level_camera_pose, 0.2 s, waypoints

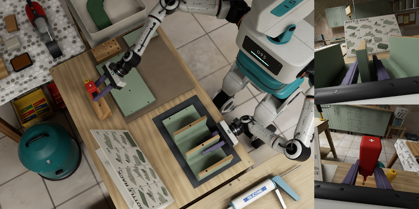R -365 1421 659, -75 50 -43, -49 1 87, 42. L 136 1570 435, -88 0 -48, -48 0 88, 40. Base. Camera 1628, -4 92 39, 100 5 0
R409855415425550457451501587042 L534892359412500452452500588040 B500500500

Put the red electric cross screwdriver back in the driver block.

R408859415425550457451501587032
